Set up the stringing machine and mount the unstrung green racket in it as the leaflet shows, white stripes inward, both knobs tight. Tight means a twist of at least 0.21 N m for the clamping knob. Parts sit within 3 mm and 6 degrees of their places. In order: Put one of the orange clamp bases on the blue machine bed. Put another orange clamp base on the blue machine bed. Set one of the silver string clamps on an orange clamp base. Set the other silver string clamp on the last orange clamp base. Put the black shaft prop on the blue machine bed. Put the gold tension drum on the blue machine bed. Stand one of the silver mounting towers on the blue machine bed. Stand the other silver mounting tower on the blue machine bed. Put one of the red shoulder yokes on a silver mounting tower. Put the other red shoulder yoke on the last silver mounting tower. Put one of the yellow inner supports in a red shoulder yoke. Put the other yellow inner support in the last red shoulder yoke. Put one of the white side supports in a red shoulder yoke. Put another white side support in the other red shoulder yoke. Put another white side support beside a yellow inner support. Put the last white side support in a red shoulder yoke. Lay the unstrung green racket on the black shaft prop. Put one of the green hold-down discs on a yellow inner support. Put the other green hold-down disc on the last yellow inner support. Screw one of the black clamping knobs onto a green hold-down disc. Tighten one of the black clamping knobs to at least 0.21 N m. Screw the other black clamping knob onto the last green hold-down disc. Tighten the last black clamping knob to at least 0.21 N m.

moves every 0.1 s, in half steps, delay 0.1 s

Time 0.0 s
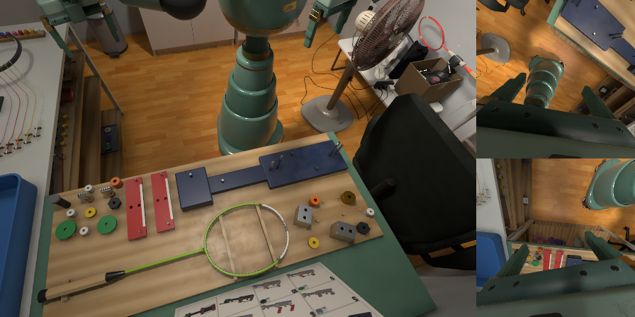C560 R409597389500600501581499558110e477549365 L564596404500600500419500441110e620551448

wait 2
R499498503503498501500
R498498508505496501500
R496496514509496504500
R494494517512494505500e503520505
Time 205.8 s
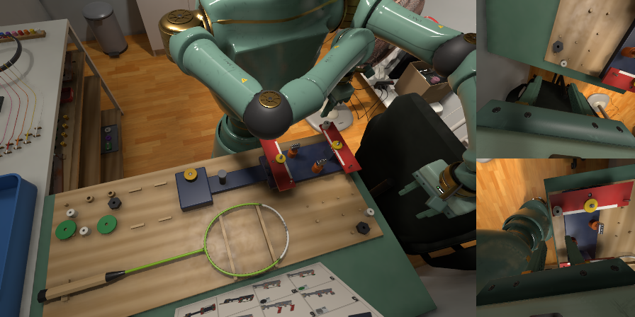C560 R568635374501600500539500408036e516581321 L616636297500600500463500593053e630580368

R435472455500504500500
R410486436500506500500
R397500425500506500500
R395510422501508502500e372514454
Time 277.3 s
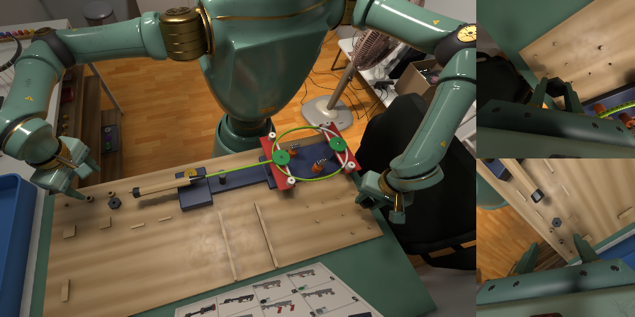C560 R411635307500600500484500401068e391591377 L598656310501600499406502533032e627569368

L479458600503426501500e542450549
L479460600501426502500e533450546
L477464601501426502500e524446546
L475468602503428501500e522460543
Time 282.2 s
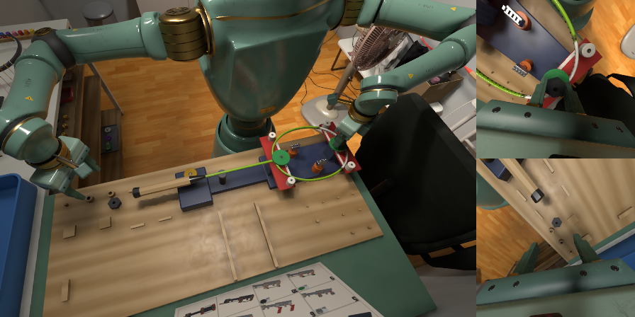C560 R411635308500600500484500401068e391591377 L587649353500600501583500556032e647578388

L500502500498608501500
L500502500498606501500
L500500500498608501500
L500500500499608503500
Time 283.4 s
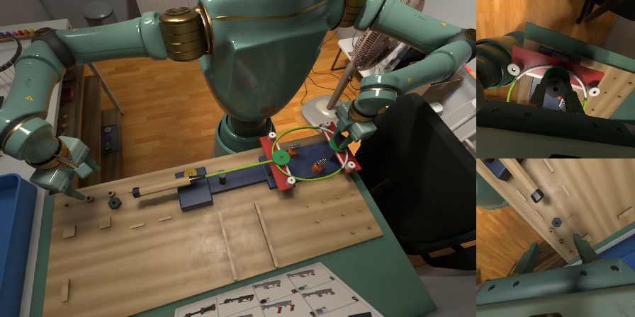C560 R411635308500600500484500401068e391591377 L587649353500600501535501406032e648590390

L500496500
hold
L500496500
hold
hold
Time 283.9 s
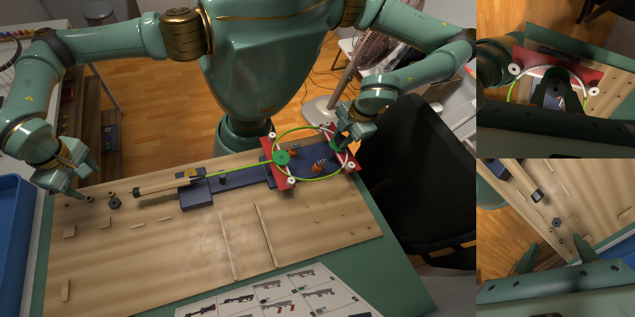C560 R411635307500600500484500401068e391591377 L587649353500600501535501406032e648589389

L501500502500458500500
L501500502500414500500
L500500500500394500500
L500498500502392499500
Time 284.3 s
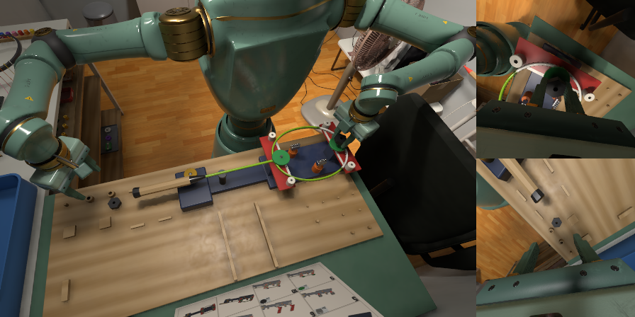C560 R411635307500600500484500401068e391591377 L587649353499600500568501427032e649587389

L500498500502394499500
L501498502502394499500
L501500502501394497500
L500500500501392497500
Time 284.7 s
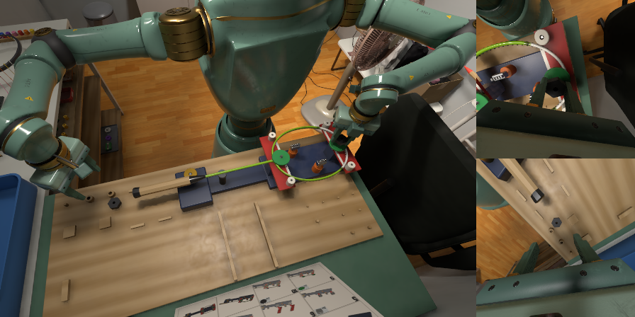C560 R411635307500600500484500401068e391591377 L587649353499600501600501495032e648582389

L498500501500392500500
L500498500500392500500
L501498502502392499500
L501498502502394499500
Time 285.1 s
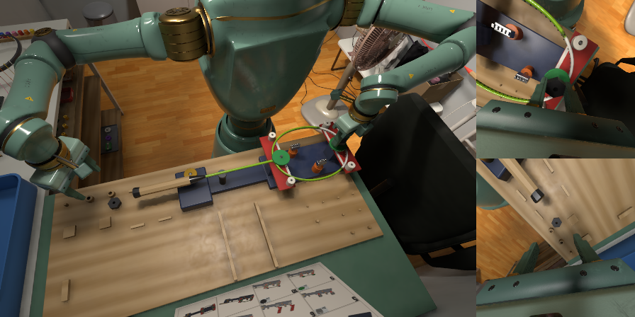C560 R411635307500600500484500401068e391591377 L587649353499600500574500567032e647577388

L500500500502392499500
L500500500502392499500
L500498500502392499500
L501498502501394497500
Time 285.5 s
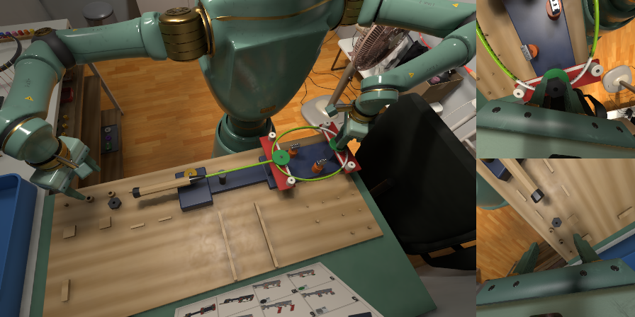C560 R411635307500600500484500401068e391591377 L587649353499600501506499600032e646572387

L501498502501394497500
L501500502500392500500
L500500500500392500500
L500498500502392499500
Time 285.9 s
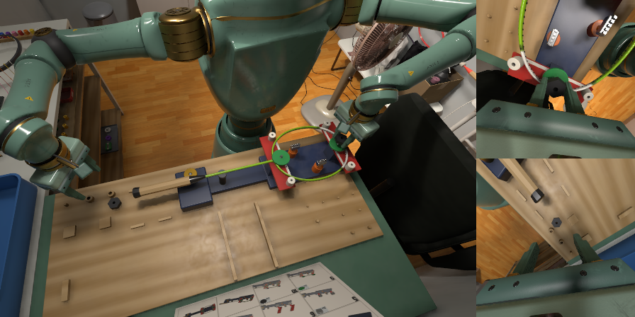C560 R411635307500600500484500401068e391591377 L587649353499600500434499575032e645567387

L500498500502392499500
L501500502500392500500
L501500502500394500500
L499498503502394499500
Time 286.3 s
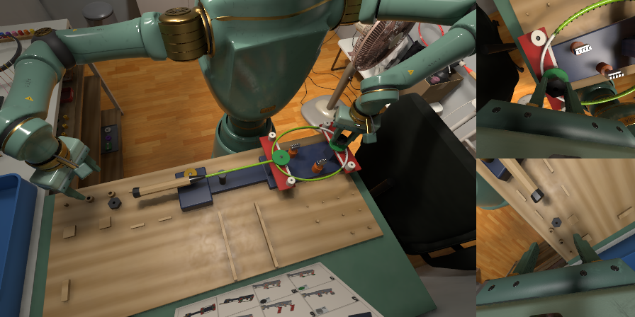C560 R411635307500600500484500401068e391591377 L587649353499600500400499507032e643562386

L498498501502392499500
L500498500499400498500
L502500499500436500500
L501500502
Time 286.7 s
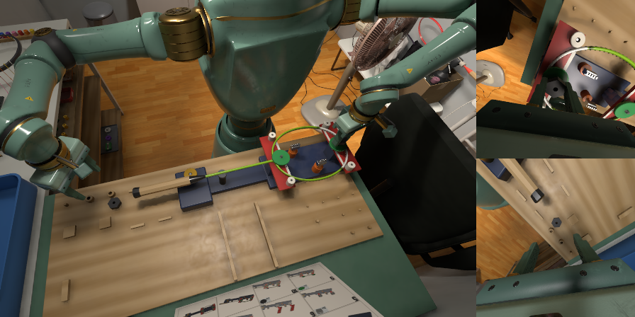C560 R411635307500600500484500401068e391591377 L587649353500600500420500440032e640557385

L500498500500496500500
hold
hold
hold
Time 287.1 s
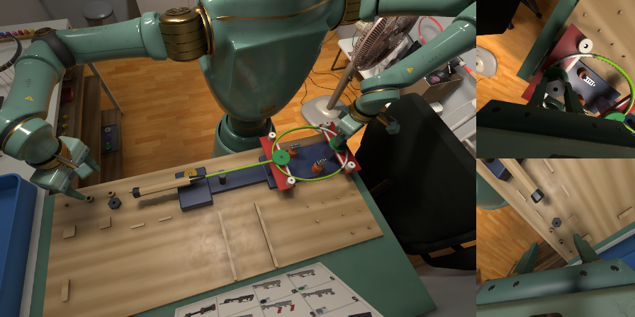C560 R411635307500600500484500401068e391591377 L587649353499600500423500436032e640557385

L501496502
L501492502
hold
L498500501
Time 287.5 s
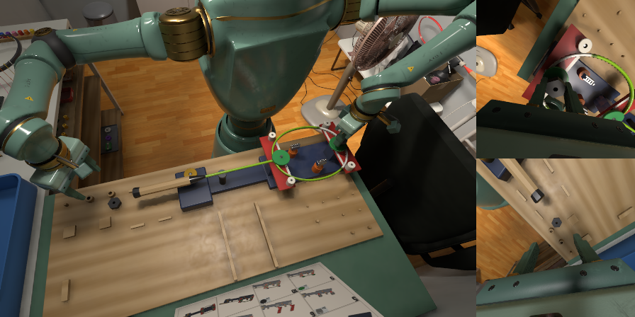C560 R411635307500600500484500401068e391591377 L587648353499600500423500436032e640556386

L500506500
L501510502
L501512502
L499512503
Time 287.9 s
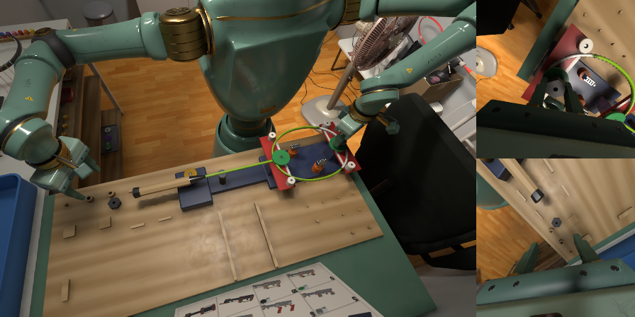C560 R411635307500600500484500401068e391591377 L587650353500600500423500436032e640557385

L497510502501500502500
L500500500500500500500
L498500501501500502500
hold
hold
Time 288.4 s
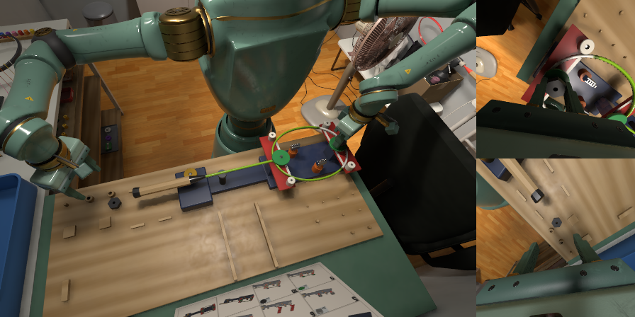C560 R411635307500600500484500401068e391591377 L587650353500600500423500436032e640557385

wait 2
L498500501501504502500
L497500502501538502500
L497500502501578502500
L497502502501602502500
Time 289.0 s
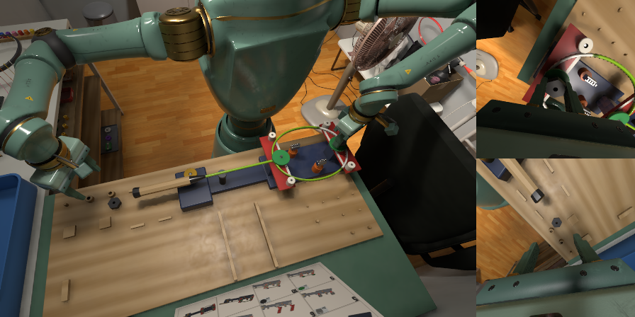C560 R411635307500600500484500401068e391591377 L587650353500600500413500451032e641559385

L497502502502608503500
L497502502502610503500
L497502502501610502500
L497502502499610503500
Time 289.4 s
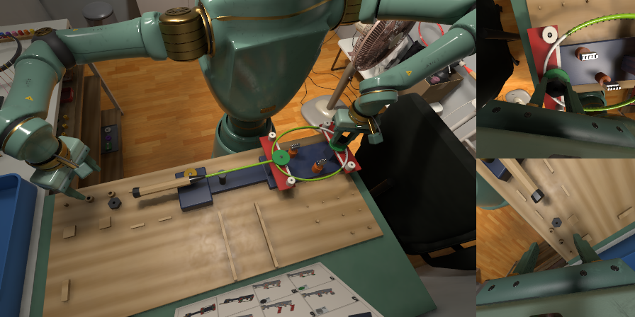C560 R411635307500600500484500401068e391591377 L587650353500600500403500525032e643565386

L497502502500610504500
L497502502502608503500
L497502502501608502500
L496502500499610503500
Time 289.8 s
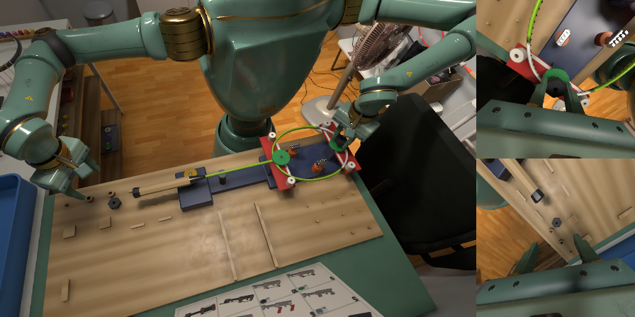C560 R411635308500600500484500401068e391591377 L587650353500600500449500586032e645570387

L496502500500610504500
L496502500502610503500
L496500500499608503500
L496500500499608503500
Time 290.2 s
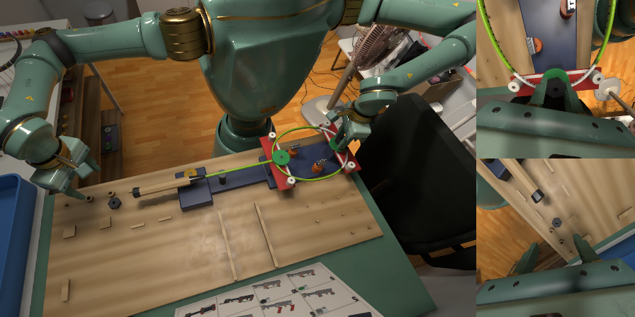C560 R411635308500600500484500401068e391591377 L587650353500600500524500597032e647575388

L496500500499610503500
L496500500499610503500
L496500500499610503500
L495502499500610504500
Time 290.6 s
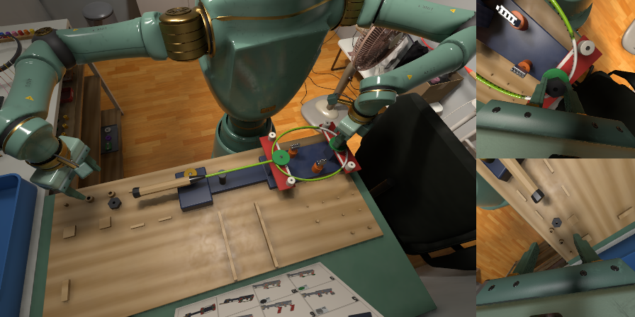C560 R411635308500600500484500401068e391591377 L587650353500600500585500552032e648580388

L495500499500610504500
L495500499500608504500
L495500499500610504500
L495502499500610504500
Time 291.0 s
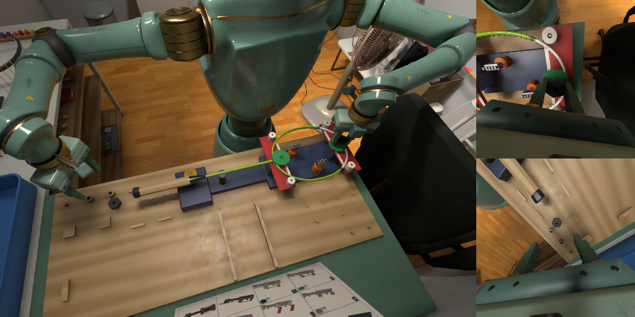C560 R411635308500600500484500401068e391591377 L588650353501600500597500477032e648585389

L493502500500610504500
L493500500500608504500
L493500500500604504500
L493500500500570504500
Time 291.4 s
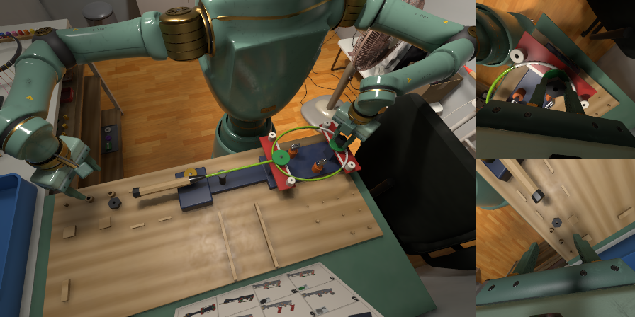C560 R411635308500600500484500401068e392591377 L588650353501600500553500415032e648590390

L493500500500530504500
hold
hold
L498498501500500500500
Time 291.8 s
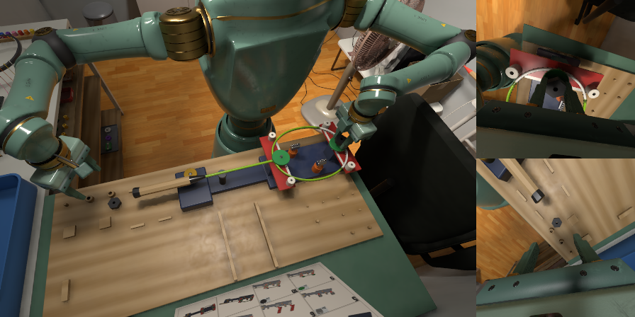C560 R411635308500600500484500401068e391591377 L588650353501600500533500406032e649591390

hold
hold
hold
L500500500
hold
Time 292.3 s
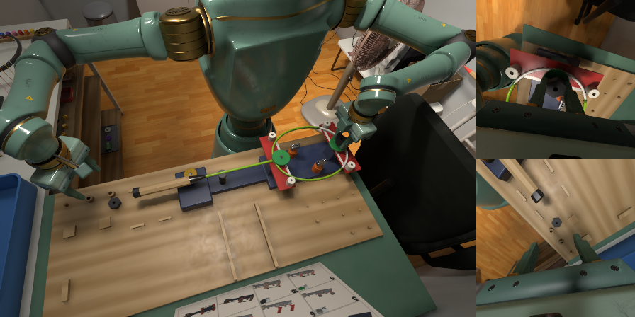C560 R411635308500600500484500401068e391591377 L588650353501600500533500406032e649591390

hold
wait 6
L500500500500500500514
hold
hold
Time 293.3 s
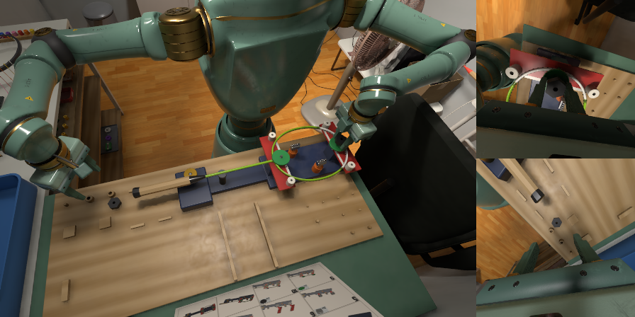C560 R411635307500600500484500401068e391591377 L588651353501600500533500406046e649591390

hold
L498498501501482502500
L496500500502438503500
L496500500501402502500
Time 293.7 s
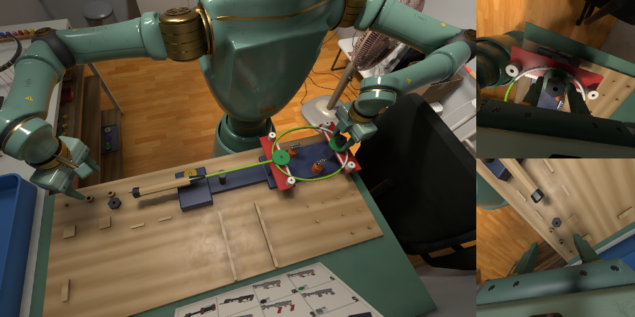C560 R411635307500600500484500401068e391591377 L587651353500600501550501414046e649590390

L496500500500386500500
L498498501502382499500
L500498500502382499500
L500498500502382499500
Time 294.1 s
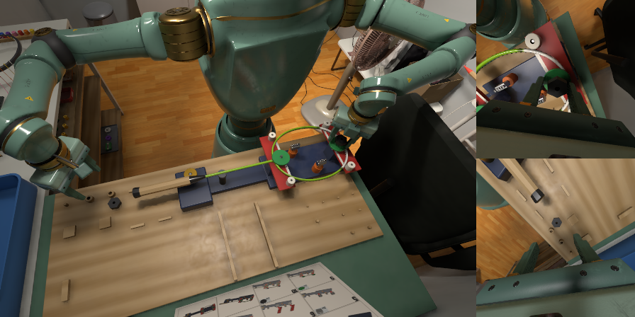C560 R411635307500600500484500401068e391591377 L587651353499600501598501479046e648585389

L501500502502382499500
L501500502502382499500
L500498500501382497500
L500498500501384497500
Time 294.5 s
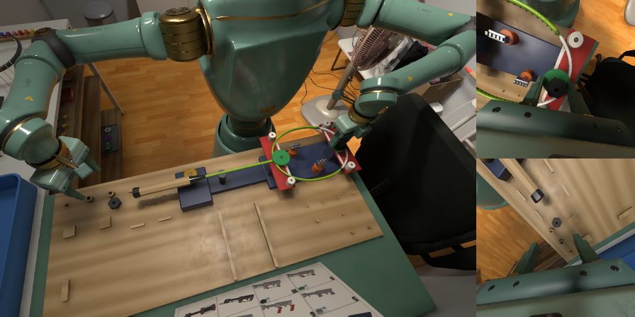C560 R411635307500600500484500401068e391591377 L587651353499600501580500560046e648580388

L501500502502382499500
L501500502502382499500
L500498500502382499500
L500498500502384499500
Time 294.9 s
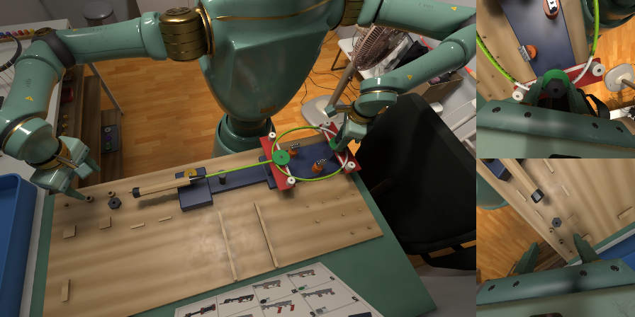C560 R411635307500600500484500401068e391591377 L587651353499600501507500600046e647575388

L501500502502384499500
L501500502502382499500
L500498500502382499500
L500498500502382499500
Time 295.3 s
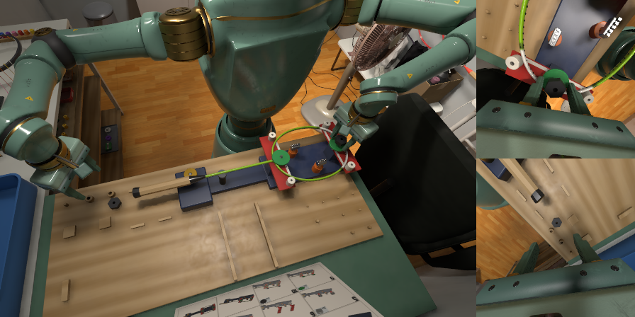C560 R411635307500600500484500401068e391591377 L587651353499600501430499572046e645570387

L500500500501382497500
L501500502501382497500
L501498502502382499500
L499498503500384500500
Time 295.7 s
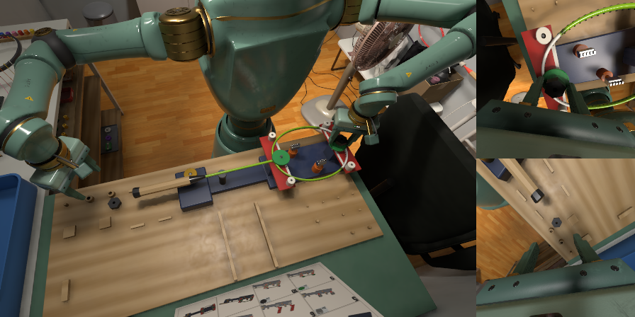C560 R411635307500600500484500401068e391591377 L587651353499600501400499495046e643564386

L500500500500384500500
L500500500500394500500
L500498500502422499500
L499498503502456499460
